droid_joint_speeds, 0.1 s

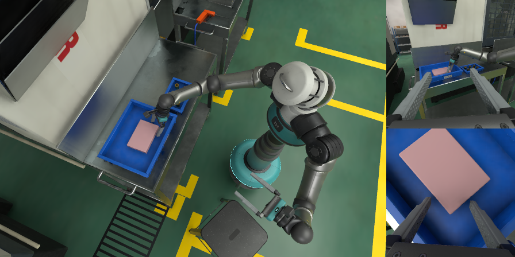R joints 52 35 -31 71 -137 86 13, 577 -292 877, 39 0 -92, 0 -100 0, 80. L joints 16 31 33 123 -68 88 -27, 347 183 1138, 39 -92 -7, -92 -40 5, 80. Torso joints 217. Camera 564 253 1983, -14 -38 -91, -92 39 -2

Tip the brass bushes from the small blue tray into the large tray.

[-0.09, 0.17, 0.07, 0.41, 0.10, 0.23, 0.15, 0.00, 0.00, 0.00, -0.01, -0.01, 0.00, 0.00, 0.00, 0.00, 0.000]
